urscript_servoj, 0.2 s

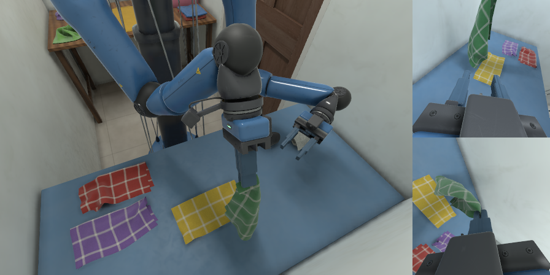R joints -37 30 110 -23 -111 -63, 562 43 1096, 57 -4 -82, 82 -6 57, 2. L joints 40 5 96 72 -108 -84, 465 272 945, 38 -86 -35, -91 -41 0, 44. Torso joints 692. Base. Camera 694 -95 1444, -57 22 -79, 33 94 2
servoj([-0.6432, 0.5208, 1.9251, -0.4077, -1.9334, -1.1064]) # right
rq_move(250) # right
servoj([0.6909, 0.0895, 1.6737, 1.2587, -1.8888, -1.4740]) # left
rq_move(136) # left
set_torso([0.692])
set_base([0.000, 0.000, 0.0000])

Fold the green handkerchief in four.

servoj([-0.6432, 0.5098, 1.9207, -0.4056, -1.9188, -1.1002]) # right
rq_move(254) # right
servoj([0.6908, 0.0890, 1.6574, 1.2534, -1.8834, -1.4909]) # left
set_torso([0.696])
set_base([0.000, 0.000, -0.0002])
